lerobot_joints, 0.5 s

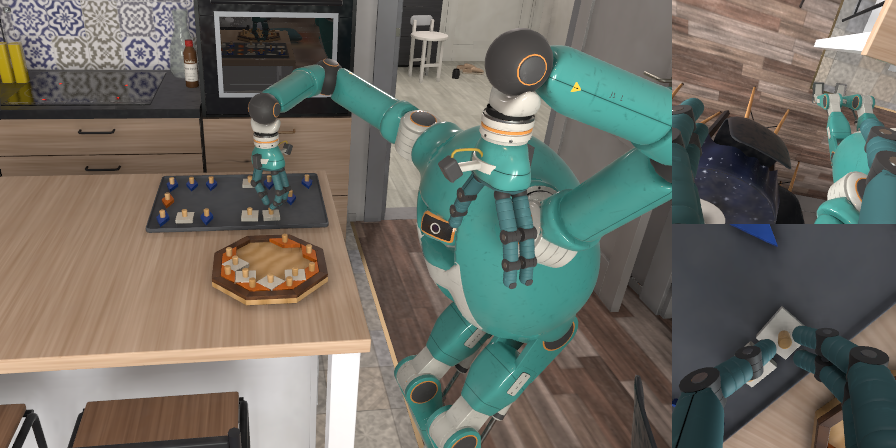R joints 114 93 -80 115 108 -86 -78, 442 -303 49, -3 4 -100, -57 82 6, 13, tips 0 -15 146, 12 15 147, -12 15 147. L joints 46 141 -2 88 140 -109 100, 336 425 321, 0 0 -100, 0 -100 0, 126, tips 0 75 145, 12 -74 147, -12 -74 147. Torso joints 396. Base. Camera 752 968 702, -31 -82 -48, -94 34 3
{"right_j1.pos": 113.6, "right_j2.pos": 93.2, "right_j3.pos": -80.3, "right_j4.pos": 115.3, "right_j5.pos": 107.7, "right_j6.pos": -86.3, "right_j7.pos": -77.8, "right_grip.pos": 11, "right_thumb_x.pos": 0.0, "right_thumb_y.pos": -15.3, "right_thumb_z.pos": 145.7, "right_index_x.pos": 11.5, "right_index_y.pos": 15.1, "right_index_z.pos": 146.7, "right_middle_x.pos": -11.5, "right_middle_y.pos": 15.3, "right_middle_z.pos": 146.8, "left_j1.pos": 46.4, "left_j2.pos": 141.1, "left_j3.pos": -2.2, "left_j4.pos": 88.3, "left_j5.pos": 139.5, "left_j6.pos": -109.5, "left_j7.pos": 100.2, "left_grip.pos": 100, "left_thumb_x.pos": 0.0, "left_thumb_y.pos": 75.1, "left_thumb_z.pos": 145.4, "left_index_x.pos": 11.5, "left_index_y.pos": -74.0, "left_index_z.pos": 146.5, "left_middle_x.pos": -11.5, "left_middle_y.pos": -74.1, "left_middle_z.pos": 146.5, "t1.pos": 395.7, "forward.pos": 0.0, "left.pos": 0.0, "turn_left.pos": 0.0}

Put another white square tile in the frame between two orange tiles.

{"right_j1.pos": 112.0, "right_j2.pos": 93.1, "right_j3.pos": -80.8, "right_j4.pos": 116.3, "right_j5.pos": 106.0, "right_j6.pos": -84.4, "right_j7.pos": -77.3, "right_grip.pos": 0, "right_thumb_x.pos": 0.0, "right_thumb_y.pos": -10.3, "right_thumb_z.pos": 145.9, "right_index_x.pos": 11.5, "right_index_y.pos": 5.8, "right_index_z.pos": 146.8, "right_middle_x.pos": -11.5, "right_middle_y.pos": 11.4, "right_middle_z.pos": 146.9, "left_j1.pos": 46.4, "left_j2.pos": 141.1, "left_j3.pos": -2.2, "left_j4.pos": 88.3, "left_j5.pos": 139.5, "left_j6.pos": -109.5, "left_j7.pos": 100.2, "left_grip.pos": 100, "left_thumb_x.pos": 0.0, "left_thumb_y.pos": 75.1, "left_thumb_z.pos": 145.4, "left_index_x.pos": 11.5, "left_index_y.pos": -74.0, "left_index_z.pos": 146.5, "left_middle_x.pos": -11.5, "left_middle_y.pos": -74.1, "left_middle_z.pos": 146.5, "t1.pos": 395.7, "forward.pos": -0.1, "left.pos": -0.2, "turn_left.pos": 0.0}
